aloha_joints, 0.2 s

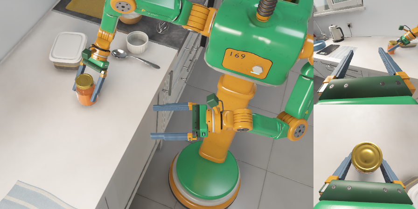R joints 138 54 121 101 103 50 -153, 278 -493 55, 64 -14 -76, -21 -98 0, 72. L joints 34 4 -45 104 -128 45 -18, 387 -180 222, 31 -94 -16, -95 -32 -1, 80. Torso joints 888. Camera 832 -18 972, -54 -20 -82, -38 92 3
[0.599, 0.062, -0.780, 1.822, -2.237, 0.791, -0.306, 0.99, 2.409, 0.948, 2.112, 1.770, 1.798, 0.864, -2.662, 0.90, 0.888]

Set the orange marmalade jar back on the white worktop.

[0.597, 0.064, -0.780, 1.825, -2.237, 0.791, -0.306, 0.99, 2.404, 0.958, 2.120, 1.767, 1.804, 0.863, -2.674, 0.77, 0.888]
